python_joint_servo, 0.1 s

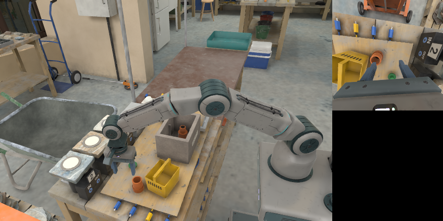R joints -22 54 -11 62 9 66 95, 690 195 117, -1 0 -100, 99 12 -1, 64. Torso joints 529. Base. Camera 303 783 867, 26 -78 -57, -96 -28 -6
arm.servo_j([-0.392, 0.941, -0.186, 1.074, 0.164, 1.150, 1.666])
arm.gripper.move(0.064)
torso.move(0.529)
base.move(0.000, 0.000, 0.000)

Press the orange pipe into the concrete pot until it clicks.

arm.servo_j([-0.378, 0.909, -0.152, 1.122, 0.135, 1.130, 1.522])
